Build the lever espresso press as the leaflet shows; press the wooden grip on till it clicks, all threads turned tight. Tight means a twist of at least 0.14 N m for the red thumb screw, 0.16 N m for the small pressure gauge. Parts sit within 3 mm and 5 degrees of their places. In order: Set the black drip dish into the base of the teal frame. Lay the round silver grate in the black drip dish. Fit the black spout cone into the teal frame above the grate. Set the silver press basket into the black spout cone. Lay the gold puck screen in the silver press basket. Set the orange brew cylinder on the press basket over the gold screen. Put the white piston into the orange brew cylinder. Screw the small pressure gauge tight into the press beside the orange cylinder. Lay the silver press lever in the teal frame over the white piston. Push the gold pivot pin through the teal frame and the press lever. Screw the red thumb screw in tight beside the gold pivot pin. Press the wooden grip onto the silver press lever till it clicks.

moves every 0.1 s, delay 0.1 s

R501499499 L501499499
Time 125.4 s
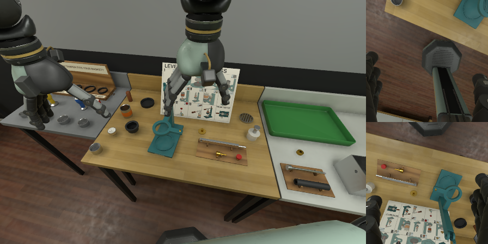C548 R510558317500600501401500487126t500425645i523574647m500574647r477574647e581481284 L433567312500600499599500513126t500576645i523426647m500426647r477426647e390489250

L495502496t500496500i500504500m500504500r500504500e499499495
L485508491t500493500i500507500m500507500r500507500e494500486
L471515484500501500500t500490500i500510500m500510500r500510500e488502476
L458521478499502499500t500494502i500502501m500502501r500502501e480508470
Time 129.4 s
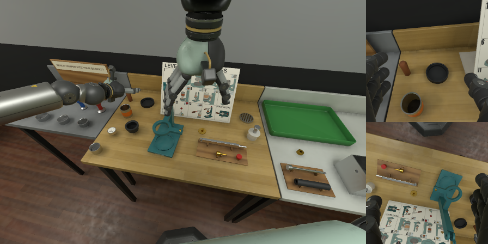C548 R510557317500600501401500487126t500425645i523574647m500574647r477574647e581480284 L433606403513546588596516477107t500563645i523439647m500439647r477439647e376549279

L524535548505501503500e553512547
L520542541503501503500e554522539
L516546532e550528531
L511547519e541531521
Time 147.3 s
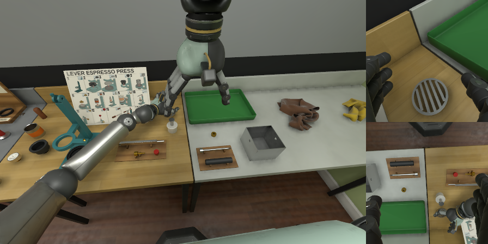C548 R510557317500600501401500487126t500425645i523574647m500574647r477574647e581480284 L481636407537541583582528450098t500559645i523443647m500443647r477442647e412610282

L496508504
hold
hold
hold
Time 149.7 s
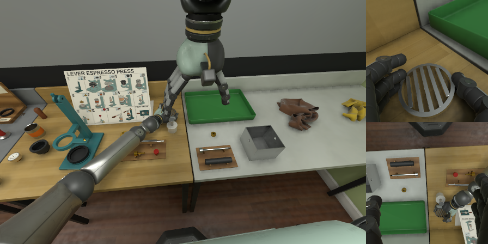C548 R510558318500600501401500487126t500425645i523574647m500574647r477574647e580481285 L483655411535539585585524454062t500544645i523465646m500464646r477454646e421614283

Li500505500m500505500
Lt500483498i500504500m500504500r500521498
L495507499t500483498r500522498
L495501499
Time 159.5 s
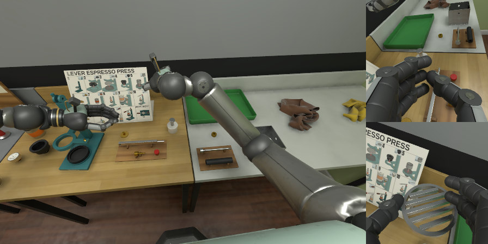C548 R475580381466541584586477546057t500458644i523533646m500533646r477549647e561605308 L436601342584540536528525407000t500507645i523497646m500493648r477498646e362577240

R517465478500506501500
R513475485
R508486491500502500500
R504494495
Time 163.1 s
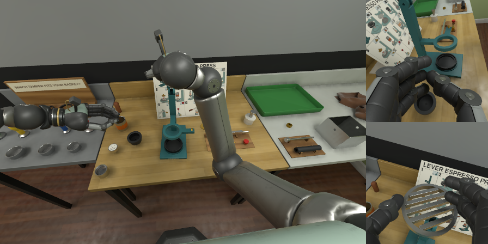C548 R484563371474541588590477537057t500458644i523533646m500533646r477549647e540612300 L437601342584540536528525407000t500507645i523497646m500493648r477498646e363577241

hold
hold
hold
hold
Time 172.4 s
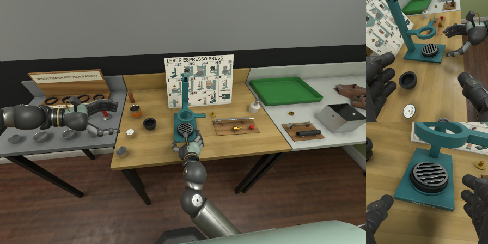C548 R508641348488542590594477524096t500442645i523556647m500556647r477562647e565639231 L437601343584540536528525407090t500554645i523448647m500447647r477447647e363577241

R526487502500484499500r500497500e583479519
R522488505500486499500r500497500e573473521
R520488506500486499500r500497500e566468523
R521487508500485500500e563461528
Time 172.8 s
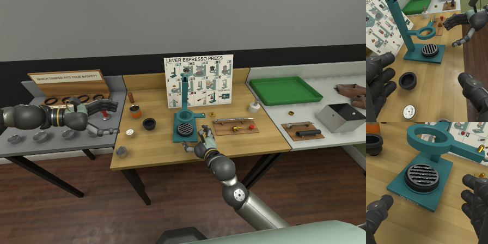C548 R517636349468543584586475545097t500442645i523556647m500556647r477558647e598631237 L436601343584540536528525407090t500554645i523448647m500447647r477447647e362577241

R525486511500484501500e560454530
R531484513501481501500e558445529
R533482512500479502500
R529483507499483503500
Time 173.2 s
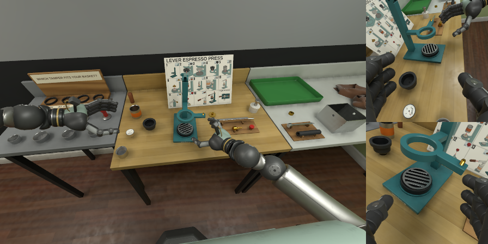C548 R528630353449542575572474564097t500442645i523556647m500556647r477557647e624612249 L436601343584540536528525407090t500554645i523448647m500447647r477447647e362577241

R523485503499488503500
R511492500499494502500
hold
hold
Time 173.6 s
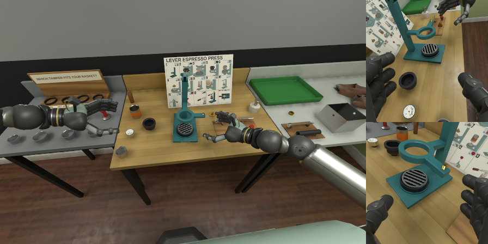C548 R536624355435541563560478577097t500442645i523556647m500556647r477557647e635596252 L436601342584540536528525407090t500554645i523448647m500447647r477447647e361577241

hold
hold
R501499499
B503497500
B511489499
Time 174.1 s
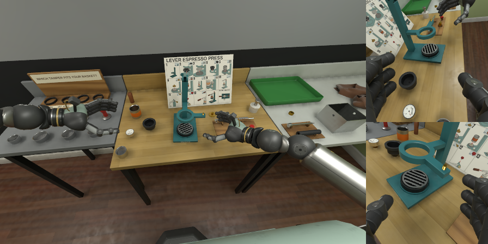C548 R536624355435541563560478577097t500442645i523556647m500556647r477557647e635596252 L436601342584540536528525407090t500554645i523448647m500447647r477447647e362577241

B522477498
B531467498
B536462497
B536462497
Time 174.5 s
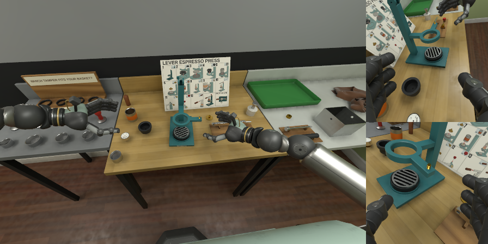C548 R537623356435541564560477576097t500442645i523556647m500556647r477557647e636597254 L437601343584540536528525407090t500554645i523448647m500447647r477447647e363577243

R500499498500499501500 B530469497
B521478498
B508491499
hold
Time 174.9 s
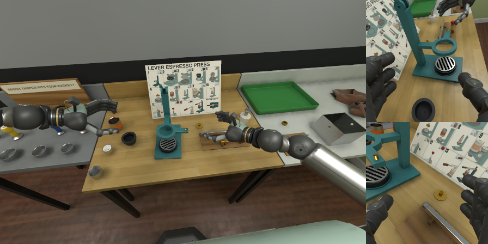C548 R536624354434541563560479577097t500442645i523556647m500556647r477557647e633596250 L436601342584541536528525407090t500554645i523448647m500447647r477447647e360577238

hold
hold
hold
hold
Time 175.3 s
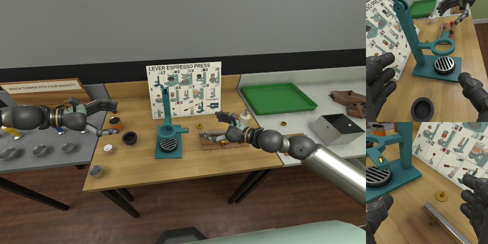C548 R537623355434541563560478577097t500442645i523556647m500556647r477557647e636596253 L436601343584540536528526407090t500554645i523448647m500447647r477447647e362577241

hold
hold
hold
hold
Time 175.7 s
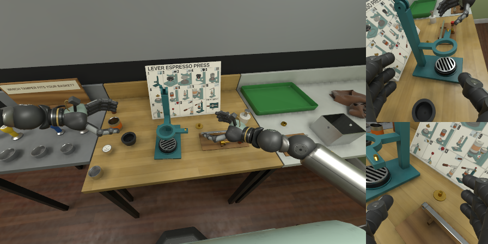C548 R536624355434541563560478577097t500442645i523556647m500556647r477557647e635596252 L436601342584540536528525407090t500554645i523448647m500447647r477447647e361577240

L506507499504501506500
L511515500507502513500
L511513501503502521500
L507507502496500527500
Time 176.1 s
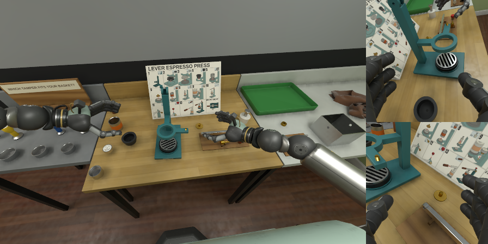C548 R537624355434541563560478577097t500442645i523556647m500556647r477557647e635596252 L438604343581546537524532408090t500554645i523448647m500447647r477447647e362577242

L504504503493499530500
L503504503492499530500e517484553
L502503503493498527500e517475549
L501502503494498523500e516468542
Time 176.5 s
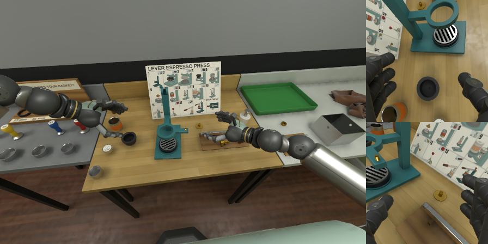C548 R536624355434541563560478577097t500442645i523556647m500556647r477557647e635596252 L440608344555577532511532406090t500554645i523448647m500447647r477447647e367573259

L501503502494499520500e515460536
L501503502494499518500e515455530
Re499502501 L500503503494499517500e519452529
L501504504493499518500e526450531
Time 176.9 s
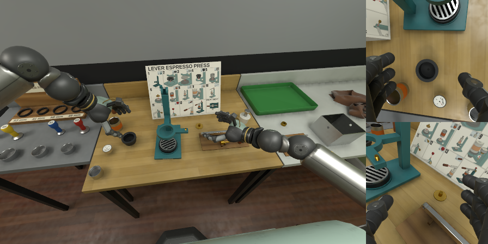C548 R536624355434541563560478577097t500442645i523556647m500556647r477557647e635596252 L440610345529592525503525403090t500554645i523448647m500447647r477447647e372557274

L501505505492498520500e535449533
L500507506492498521500e545450534
L496513509491500518500e547461531
L492520513491502513500e543477526
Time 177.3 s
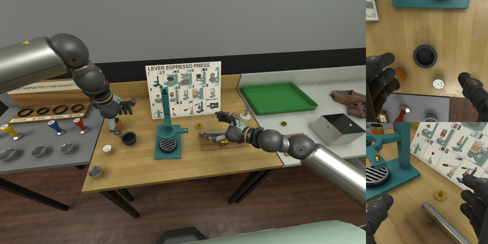C548 R536624355434541563560478577097t500442645i523556647m500556647r477557647e635597252 L439613348501599514500514401090t500554645i523448647m500447647r477447647e387535288

L487529516492504502500e526493516
L483535517493506493500e510502507
L485532511496505491500e501508503
L491523504499503495500
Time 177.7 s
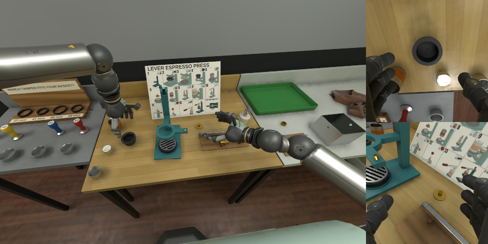C548 R536624355434541563560478577097t500442645i523556647m500556647r477557647e634597251 L434625354495600501493501400090t500554645i523448647m500447647r477447647e398530295

L497512500500502498500
L500504499
hold
hold
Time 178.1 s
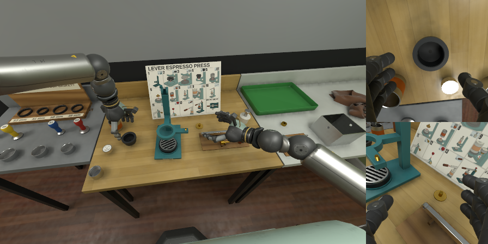C548 R536624355434541563560478577097t500442645i523556647m500556647r477557647e635596251 L433632356500600500490500401090t500554645i523448647m500447647r477447647e398533295

hold
hold
hold
L499499498
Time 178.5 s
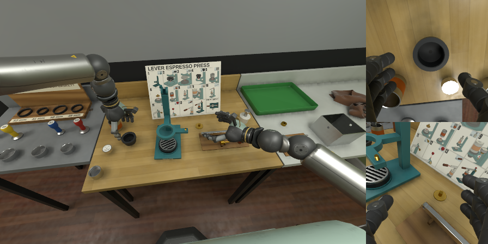C548 R536624355434541563560478577097t500442645i523556647m500556647r477557647e635596251 L433632356500600500490500401090t500554645i523448647m500447647r477447647e398533295

hold
L499499499
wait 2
L501505497
L504512496
L506520495
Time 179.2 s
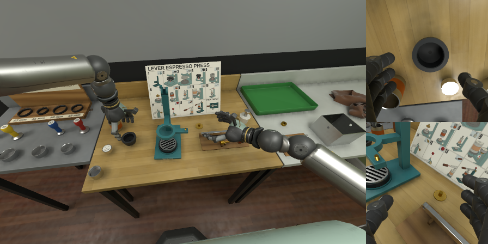C548 R536624355434541563560478577097t500442645i523556647m500556647r477557647e634596252 L433633355500600500490500400090t500554645i523448647m500447647r477447647e397533295

L506525495500499500500t500496500i500501500m500502500r500501500
L503525497t500494500i500504500m500505500r500504500
L500521498
L499515498i500505500m500505500r500504500
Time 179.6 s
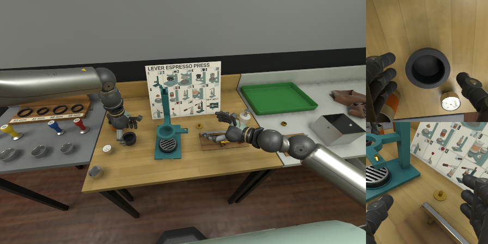C548 R536624355434541563560478577097t500442645i523556647m500556647r477557647e634596251 L435644354500600500491500400084t500551645i523450647m500449647r477449647e398539297

L499509499r500504500e504504503
L499504499
Lt500501500r500501500
L500499499t500494500i500504500m500505500r500503500
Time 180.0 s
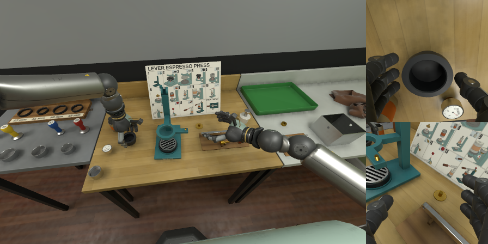C548 R536624355434541563560478577097t500442645i523556647m500556647r477557647e635596251 L435648354500600500491500400078t500549645i523453647m500453647r477453647e399541298

Lt500499500i500502500m500502500r500502500
Lt500496500i500505500m500505500r500505500
Lt500497500i500505500m500505500r500505500
Lr500505500
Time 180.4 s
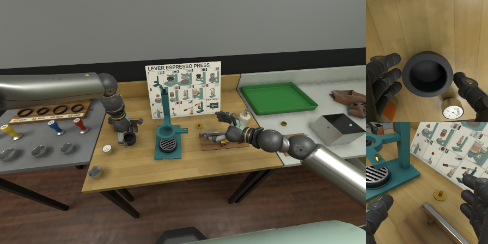C548 R536624355434541563560478577097t500442645i523556647m500556647r477557647e635596251 L435647354500600500491500400072t500547645i523457647m500457647r477456647e399541298

Lt500497500i500505500m500505500r500505500
Lt500501500i500505500m500499500r500505500
Li500505500r500505500
Li500505500r500505500
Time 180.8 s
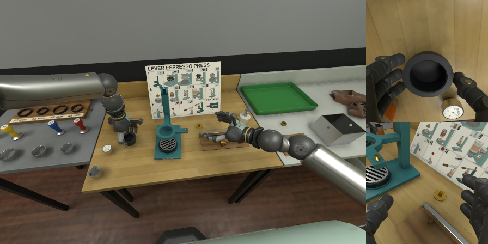C548 R536624355434541563560478577097t500442645i523556647m500556647r477557647e635596252 L435647354500600500491500400070t500546645i523462647m500458647r477462647e399541298

Li500505500r500505500
Li500505500r500505500
Li500505500r500501500
Li500505500
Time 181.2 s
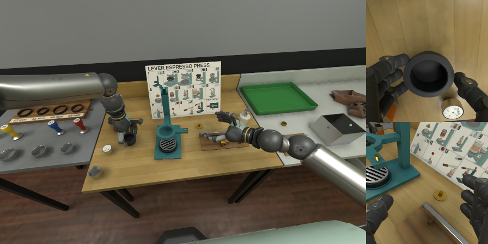C548 R536624355434541563560478577097t500442645i523556647m500556647r477557647e634596252 L435647354500600500491500400071t500547645i523467647m500458647r477466647e399541298

Lt500498500i500501500m500501500r500502500
Lt500491500i500503499m500504500r500505499
Lt500484498i500506498m500508499r500508498
Lt500482498i500509498m500509499r500509498
Lm500507499r500509498
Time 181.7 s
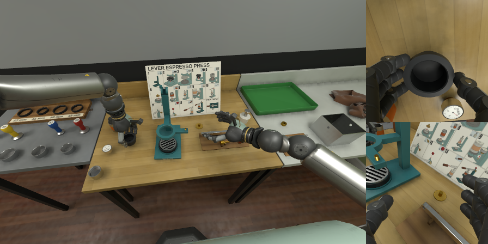C548 R536624355434541563560478577097t500442645i523556647m500556647r477557647e634596252 L435647354500600500491500400067t500545645i523469647m500460646r477467647e399541298

Lt500483498i500511498m500508499r500511498
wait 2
L500490499
L501480499500501500500
L506467499500503500500
L514458498499504500500
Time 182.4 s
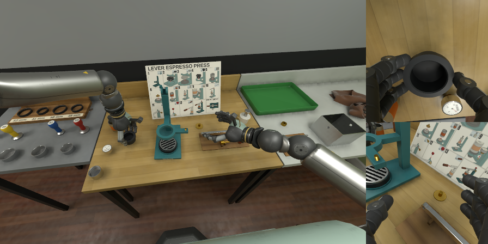C548 R536624355434541563560478577097t500442645i523556647m500556647r477557647e635596251 L435644354500600500490500400066t500544645i523469647m500461646r477467647e399539297

L527453496498506501500e520472504
L539452494498509502500e531468507
L546453490498510503500e536464505
L549456486498510502500e537465503
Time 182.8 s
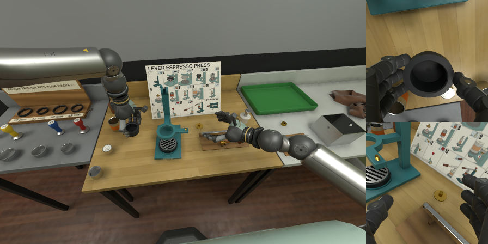C548 R536624355434541563560478577097t500442645i523556647m500556647r477557647e635596252 L446624353498600498481498402066t500544645i523469647m500461646r477467647e405527298

L551461484499511500500e537465499
L551470484500512499500e534473499
L551482490501511498500e531487503
L548494495502510497500e528499507
